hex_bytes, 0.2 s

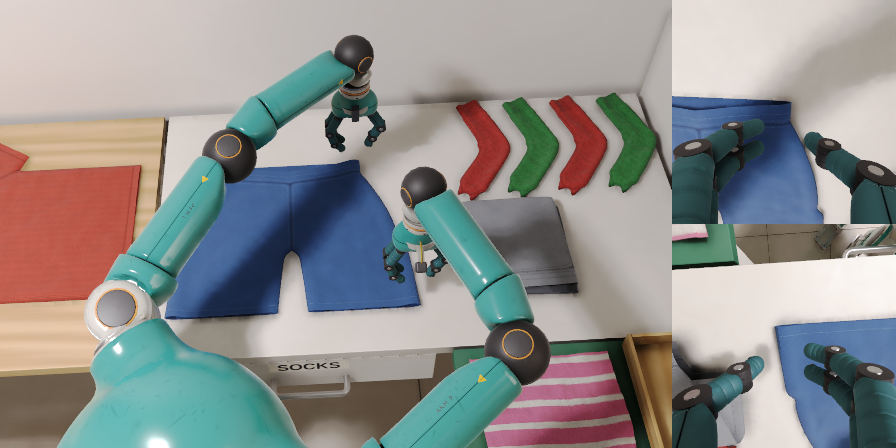R 116 1281 845, 0 100 0, -100 0 -4, 38, tips 0 -28 146, 12 27 147, -12 27 147. L 11 1283 1165, 0 100 1, 100 0 4, 38, tips 0 28 146, 12 -27 147, -12 -27 147. Base. Camera 1377, -2 80 60, 100 2 0

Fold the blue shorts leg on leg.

7F980284B800800800B208008008008008008008008008007F77FB84B800800800B1E800800800800800800800800800800800800
